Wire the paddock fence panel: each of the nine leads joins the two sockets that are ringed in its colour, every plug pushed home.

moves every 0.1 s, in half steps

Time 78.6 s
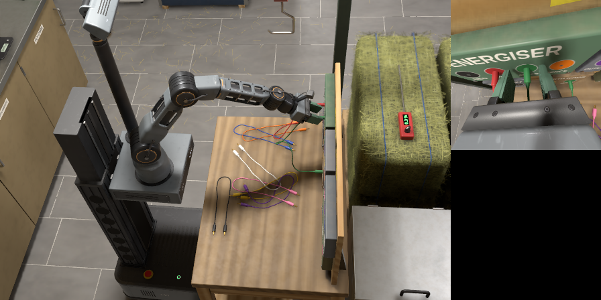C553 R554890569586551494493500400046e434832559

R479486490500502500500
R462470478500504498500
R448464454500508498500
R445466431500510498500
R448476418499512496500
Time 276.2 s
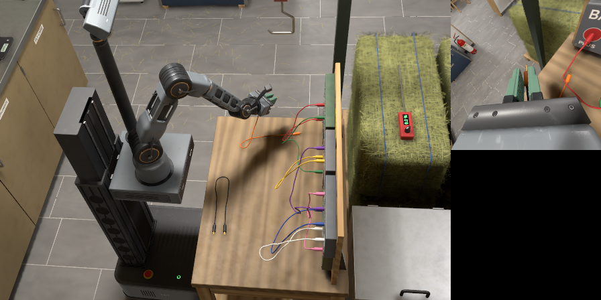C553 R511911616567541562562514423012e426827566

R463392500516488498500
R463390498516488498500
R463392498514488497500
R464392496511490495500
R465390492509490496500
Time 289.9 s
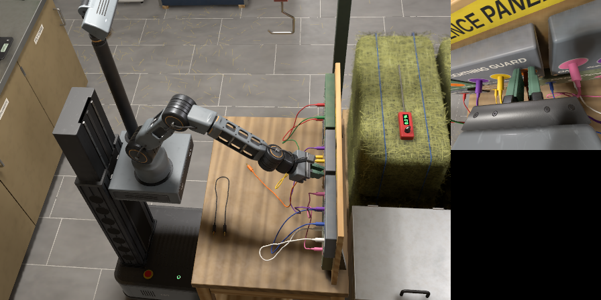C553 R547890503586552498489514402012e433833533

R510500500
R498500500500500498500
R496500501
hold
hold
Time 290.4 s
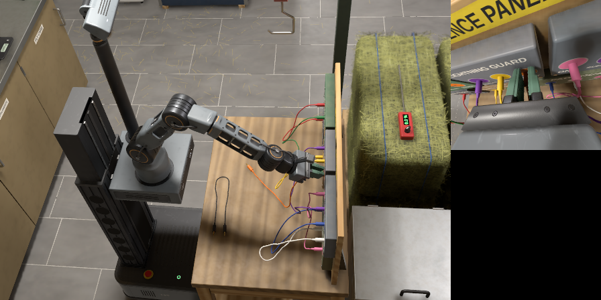C553 R547890503586551498489514402012e432832534

R496500501
hold
hold
R496500501500500500520
hold
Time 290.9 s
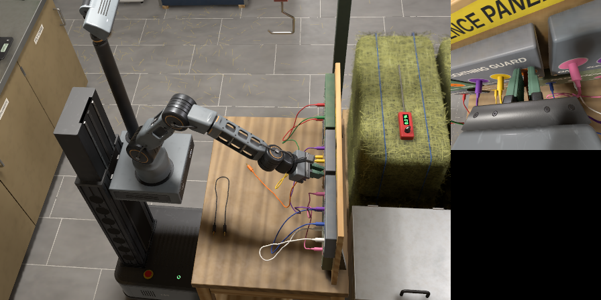C553 R547890503586551498489514402012e432832534

hold
hold
hold
hold
hold
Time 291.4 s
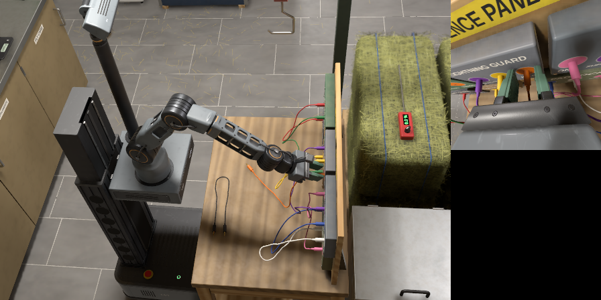C553 R547890503586551498489514402032e432832534

hold
R494496501
R475486506500492502500
R449476512499482502500
R432478524498468500500
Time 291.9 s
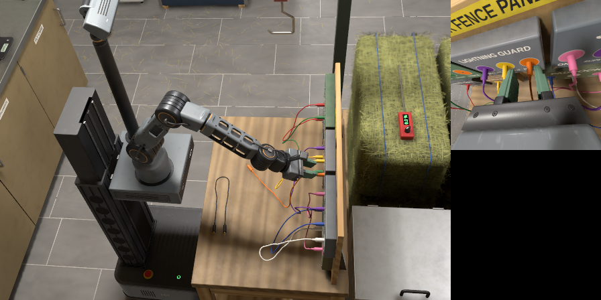C553 R539886505585552505498513401032e427829534

R426488536498454499500
R426496542495446497500
R424500544495444495500
R422506545496442493500
R420514543496442493500
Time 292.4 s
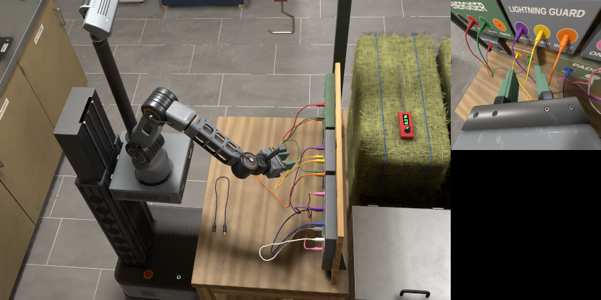C553 R519886517575549543546507412032e417824534

R418522544497442495500
R416532546497442497500
R421544547497442497500
R427558548499444496500
R438572553500444498500
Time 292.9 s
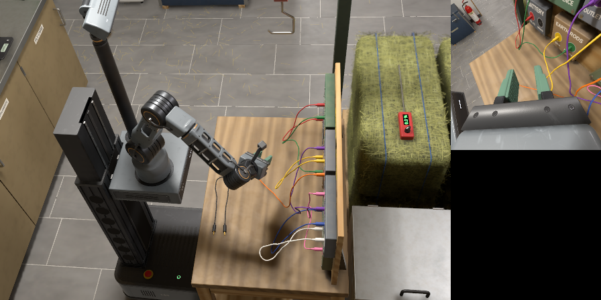C553 R498898530546549574584502446032e417824531

R449578555501444498500
R465582553501444496500
R476582547501444494500
R486576536499444496500
R494568526499444496500
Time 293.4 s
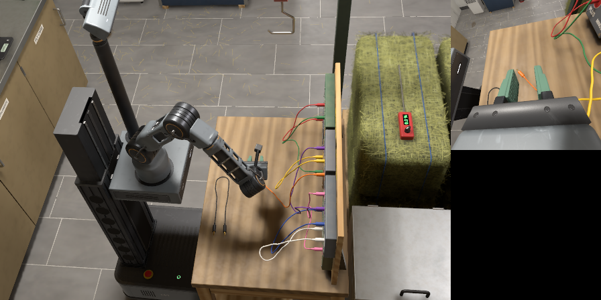C553 R491919542504548588600499496032e433835527

R498562517497444497500
R500562510498444499500
R501558504496448501500
R499558502496454501500
R496550509496466501500
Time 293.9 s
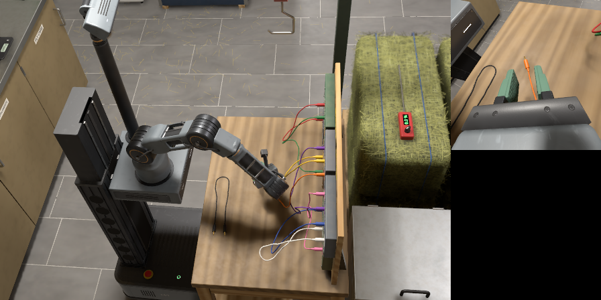C553 R491935544464550579591499542032e450852527

R491540514496476501500
R492524510498488500500
R497510505498496500500
hold
hold
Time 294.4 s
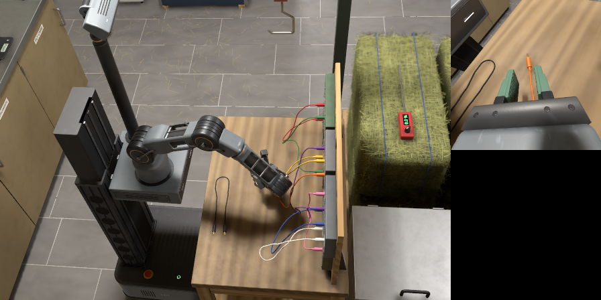C553 R490940546457552574587500550032e453857529

hold
R487514524500498500500
R476528547
R473538553500496500500
R476540547
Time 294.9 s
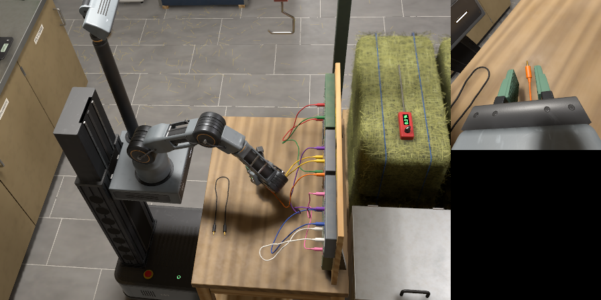C553 R485946555455551573585500552032e454857533

R484538530
R493530512500500500468
R499520502
R500510500
R500504500
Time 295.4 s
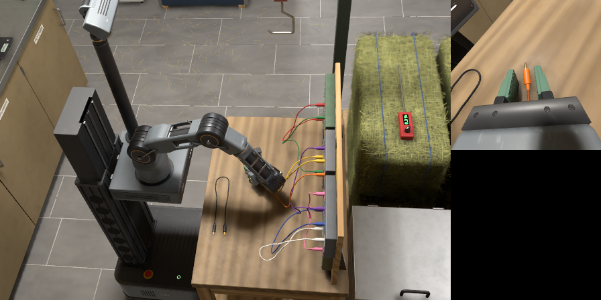C553 R484952558455551573585500552028e456860534

hold
hold
hold
hold
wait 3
R504472501498508500500
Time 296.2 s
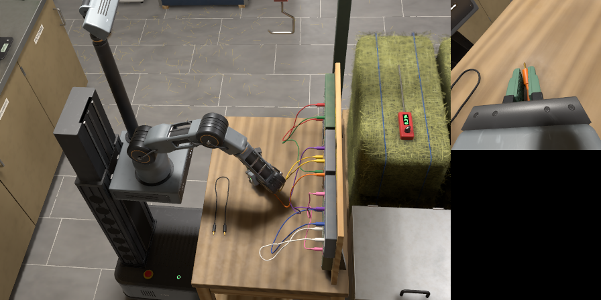C553 R484952558456551573585500552012e456860534

R513444501496518499500
R525432502494536499500
R536436504494550499500
R544438504491558498500
R548440503491560498500
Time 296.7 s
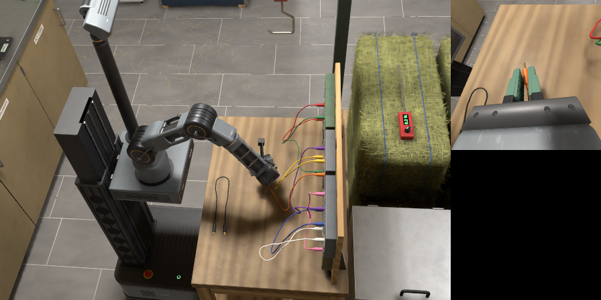C553 R491936559484556581598501518012e446845534

R552440504491560498500
R557438505491560498500
R557436505491560498500
R556440501491560498500
R555444498491560498500
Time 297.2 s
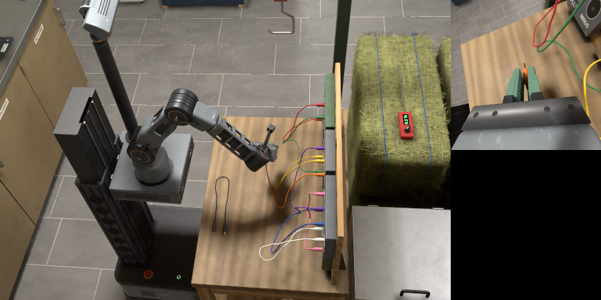C553 R506919560530563572593499463012e432831540

R552446496491558498500
R552446496491558498500
R552446494491560498500
R552446492493560496500
R553446490494560491500
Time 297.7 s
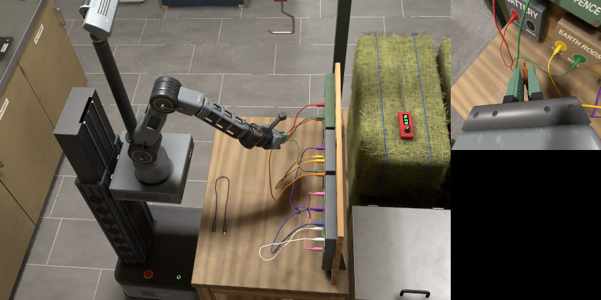C553 R520905558564566541559493420012e421823547

R553452490493560489500
R549458491495558489500
R541468491496550491500
R535478492496542491500
R535480492497538488500
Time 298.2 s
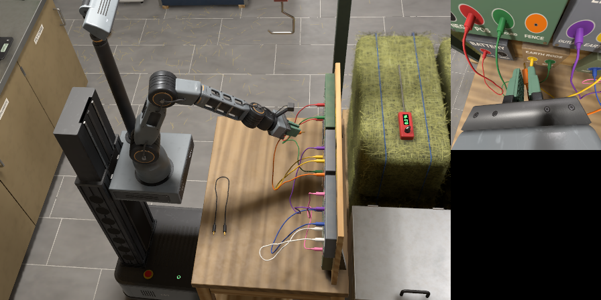C553 R532894555581559502513487402012e419822552

R537482493499536486500
R542482494499530486500
R542488494500520490500
R536494496499510494500
R522496497500504498500
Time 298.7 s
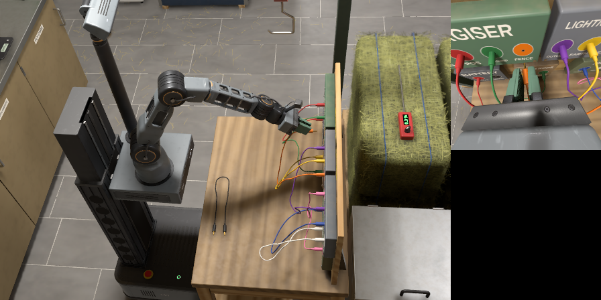C553 R542891554584551482488486402012e426826555

R510498500
hold
R502500500500500498500
hold
hold
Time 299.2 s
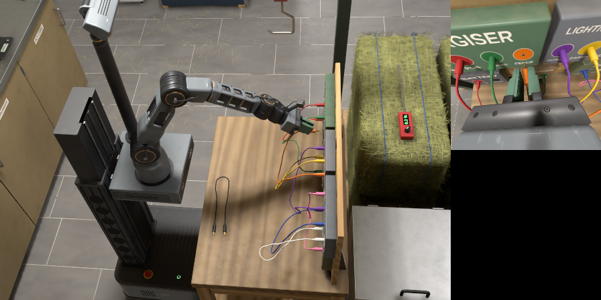C553 R544891553585550482487486402012e427827555

hold
hold
R508500500500506500500
R519500502500510500500
R521502501500508500500
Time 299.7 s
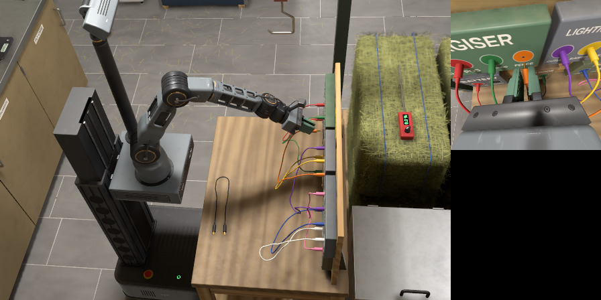C553 R546891554584550479484486402012e429828556

R516500498
R514498497
R518498498
R522500497
R526500496500500498500
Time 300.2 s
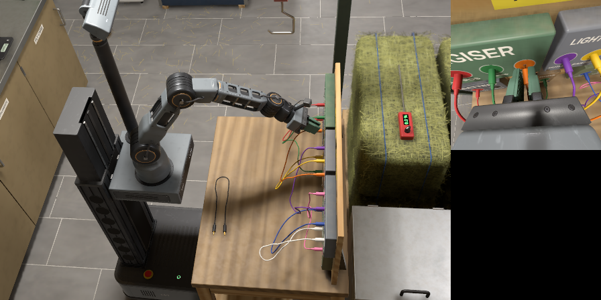C553 R550891553583550478482486403012e433830556

R532500497
R536500496499500496500
R536500494
R523500495
R510500498
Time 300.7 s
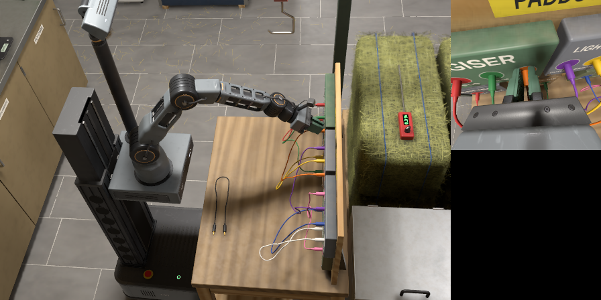C553 R553891553583551478482486403012e435832556

R498500499500500498500
R496500499
hold
hold
R496500499500500500520
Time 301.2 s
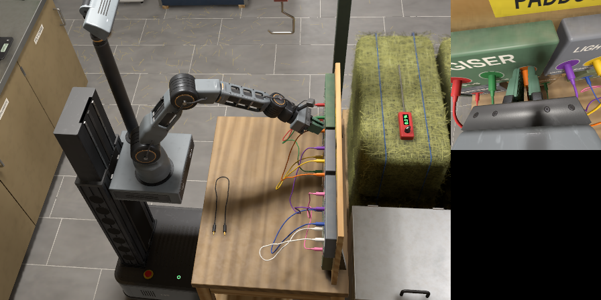C553 R553891553584550478483486403012e434831556

hold
hold
R496500499500502502500
hold
hold
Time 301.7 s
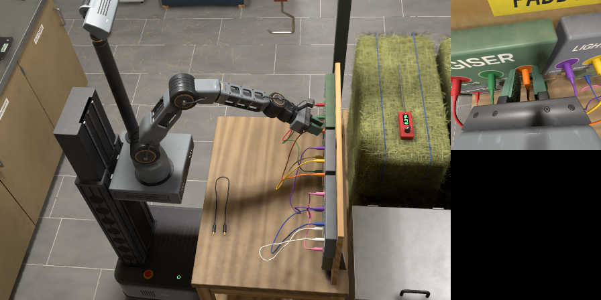C553 R552891553584550478482486403029e434831556

hold
hold
R486494501500502500500
R464480502500506500500
R438472498501516498500
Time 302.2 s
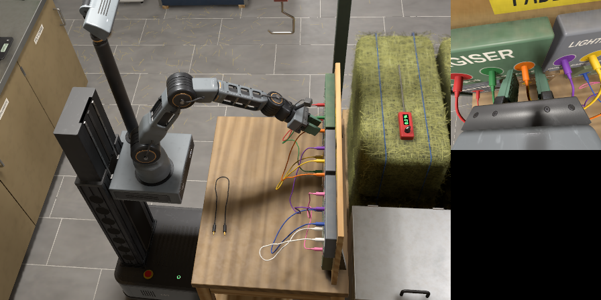C553 R549889553583550476480486403032e431829556

R415474487503528497500
R404486475503536497500
R398496466505542495500
R397506462505544495500
R397516462503542495500
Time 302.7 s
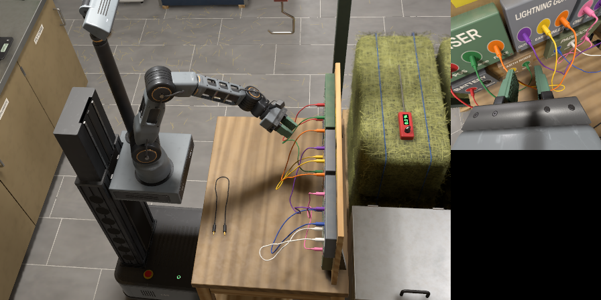C553 R523886547574548453450492414032e415821557

R401528461503540497500
R405538460504538499500
R409546460504536499500
R412554455502536500500
R419558453502534500500
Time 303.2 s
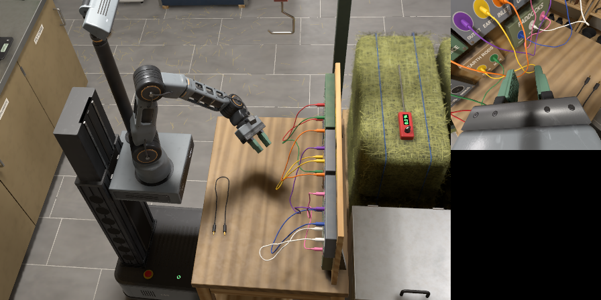C553 R498896537555548432424496435032e407818556

R425562450502534500500
R426566447500534500500
R428568445500534500500
R430568446502534500500
R433566448501536498500
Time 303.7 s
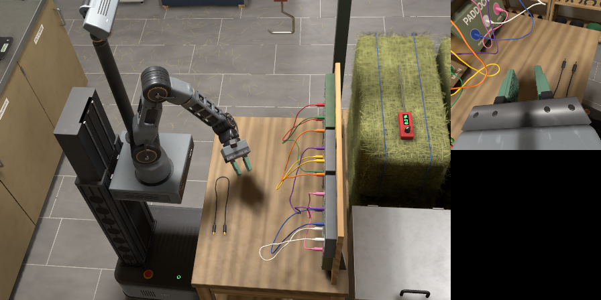C553 R478914523533549419408497461032e414820556

R432570446501538498500
R434570447502538500500
R435570449504538499500
R442564452504534499500
R453556456502526500500
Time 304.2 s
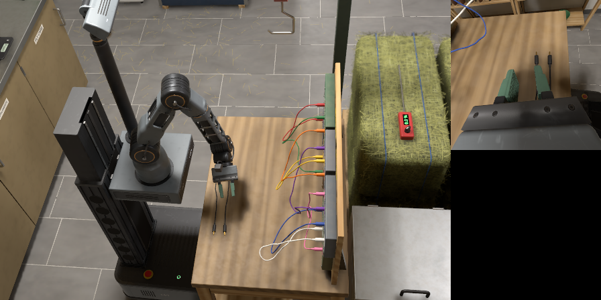C553 R461932509504551414400500495032e430828552

R469544462502518500500
R483528473502510500500
R492516485
R497506495
hold
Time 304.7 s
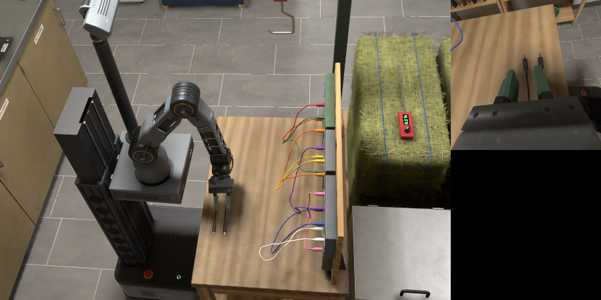C553 R456940503497551414400500504032e436833547

hold
hold
R502514475
R505528450
R504540439
